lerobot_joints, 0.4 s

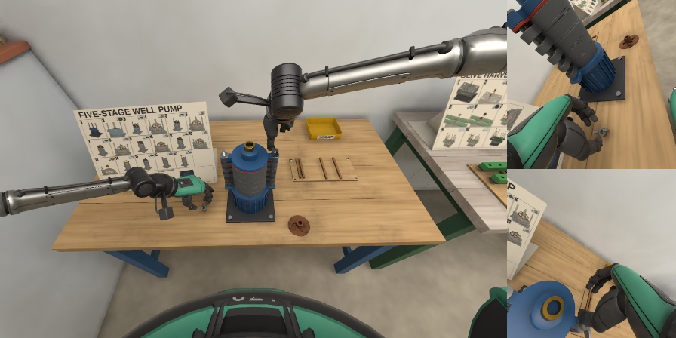R joints 112 30 -115 112 61 -70 95, 487 -49 268, -1 -1 -100, 99 -10 -1, 38, tips 18 19 124, 24 72 125, 6 72 125, -10 40 66, -22 39 59. L joints 65 63 -101 106 74 -24 -11, 408 179 51, -1 -1 -100, -58 81 0, 28, tips 15 -25 125, 24 -68 125, 6 -68 125, -10 -40 66, -22 -39 60. Torso joints 333. Base. Head 0 49. Camera 97 1 624, 63 0 -78, 0 -100 0
{"right_j1.pos": 111.6, "right_j2.pos": 30.5, "right_j3.pos": -115.2, "right_j4.pos": 111.6, "right_j5.pos": 61.2, "right_j6.pos": -69.6, "right_j7.pos": 95.5, "right_grip.pos": 40, "right_thumb_x.pos": 18.0, "right_thumb_y.pos": 19.4, "right_thumb_z.pos": 124.5, "right_index_x.pos": 23.6, "right_index_y.pos": 72.4, "right_index_z.pos": 125.3, "right_middle_x.pos": 6.3, "right_middle_y.pos": 72.5, "right_middle_z.pos": 125.4, "right_ring_x.pos": -10.1, "right_ring_y.pos": 40.4, "right_ring_z.pos": 66.3, "right_little_x.pos": -21.6, "right_little_y.pos": 38.8, "right_little_z.pos": 59.3, "left_j1.pos": 65.1, "left_j2.pos": 63.4, "left_j3.pos": -100.8, "left_j4.pos": 105.6, "left_j5.pos": 74.0, "left_j6.pos": -23.8, "left_j7.pos": -10.7, "left_grip.pos": 29, "left_thumb_x.pos": 15.0, "left_thumb_y.pos": -25.4, "left_thumb_z.pos": 124.5, "left_index_x.pos": 23.8, "left_index_y.pos": -67.9, "left_index_z.pos": 125.4, "left_middle_x.pos": 6.1, "left_middle_y.pos": -68.1, "left_middle_z.pos": 124.8, "left_ring_x.pos": -9.7, "left_ring_y.pos": -40.1, "left_ring_z.pos": 66.5, "left_little_x.pos": -21.5, "left_little_y.pos": -39.3, "left_little_z.pos": 59.8, "t1.pos": 333.1, "forward.pos": 0.0, "left.pos": 0.0, "turn_left.pos": 0.0, "pan.pos": 0.0, "tilt.pos": 48.7}

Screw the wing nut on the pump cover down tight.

{"right_j1.pos": 112.4, "right_j2.pos": 37.2, "right_j3.pos": -116.2, "right_j4.pos": 116.9, "right_j5.pos": 58.7, "right_j6.pos": -64.9, "right_j7.pos": 89.6, "right_grip.pos": 36, "right_thumb_x.pos": 12.3, "right_thumb_y.pos": 22.7, "right_thumb_z.pos": 124.4, "right_index_x.pos": 23.6, "right_index_y.pos": 72.4, "right_index_z.pos": 125.3, "right_middle_x.pos": 6.3, "right_middle_y.pos": 72.5, "right_middle_z.pos": 125.5, "right_ring_x.pos": -10.1, "right_ring_y.pos": 40.4, "right_ring_z.pos": 66.4, "right_little_x.pos": -20.8, "right_little_y.pos": 39.4, "right_little_z.pos": 59.5, "left_j1.pos": 65.2, "left_j2.pos": 63.3, "left_j3.pos": -100.7, "left_j4.pos": 105.9, "left_j5.pos": 73.0, "left_j6.pos": -24.0, "left_j7.pos": -9.6, "left_grip.pos": 28, "left_thumb_x.pos": 15.2, "left_thumb_y.pos": -25.4, "left_thumb_z.pos": 124.5, "left_index_x.pos": 24.0, "left_index_y.pos": -67.4, "left_index_z.pos": 125.4, "left_middle_x.pos": 6.1, "left_middle_y.pos": -68.2, "left_middle_z.pos": 124.7, "left_ring_x.pos": -9.8, "left_ring_y.pos": -40.9, "left_ring_z.pos": 66.0, "left_little_x.pos": -21.4, "left_little_y.pos": -39.3, "left_little_z.pos": 59.9, "t1.pos": 333.1, "forward.pos": 0.0, "left.pos": 0.1, "turn_left.pos": 0.0, "pan.pos": 0.0, "tilt.pos": 48.7}
